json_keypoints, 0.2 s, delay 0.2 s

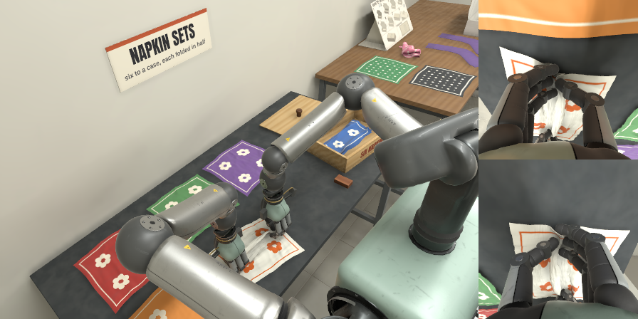R 488 -97 17, -1 0 -100, -100 0 1, 4, tips 0 -8 142, 23 5 145, 0 14 145, -23 6 145. L 493 95 16, -1 0 -100, 100 1 -1, 2, tips 0 4 141, 23 -8 144, 0 -16 145, -23 -6 145. Base. Camera -4 435 934, 59 -49 -64, -69 -72 -9
{"right": {"points": [489.5, -96.9, 136.5, 500.3, -97.2, 16.4, 476.2, -97.3, 16.7], "thumb": [0.0, -8.2, 142.0], "index": [23.0, 5.4, 144.8], "middle": [0.0, 13.7, 145.2], "ring": [-23.0, 5.9, 145.1]}, "left": {"points": [494.0, 95.9, 135.9, 504.0, 95.5, 15.8, 482.3, 95.3, 15.9], "thumb": [0.0, 3.9, 140.5], "index": [23.0, -8.4, 144.3], "middle": [0.0, -15.5, 144.5], "ring": [-23.0, -6.4, 144.6]}, "base": [0.0, 0.0, 0.000]}

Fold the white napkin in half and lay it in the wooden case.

{"right": {"points": [489.7, -97.4, 136.0, 504.0, -97.7, 15.8, 472.6, -97.8, 16.2], "thumb": [0.0, -14.3, 144.6], "index": [23.0, 7.4, 146.1], "middle": [0.0, 15.7, 146.5], "ring": [-23.0, 7.9, 146.2]}, "left": {"points": [494.3, 96.2, 135.6, 508.9, 95.9, 15.5, 478.0, 95.5, 15.7], "thumb": [0.0, 12.0, 144.7], "index": [23.0, -11.6, 146.6], "middle": [0.0, -17.8, 146.8], "ring": [-23.0, -10.0, 146.3]}, "base": [0.0, -0.3, 0.000]}
